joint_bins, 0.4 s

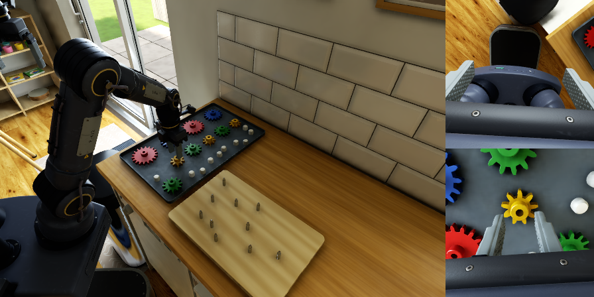R joints 40 10 6 111 -24 49 25, 329 -433 967, 0 0 -100, -71 -71 0, 36. L joints -49 28 -3 59 -13 108 44, 377 -16 1287, 0 0 -100, 0 -100 0, 110. Torso joints 543. Base. Camera -381 -611 1627, 74 1 -67, -1 -100 -2

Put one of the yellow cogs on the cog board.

128 133 126 130 126 121 130 84 128 128 128 128 128 128 128 255 128 128 128 128
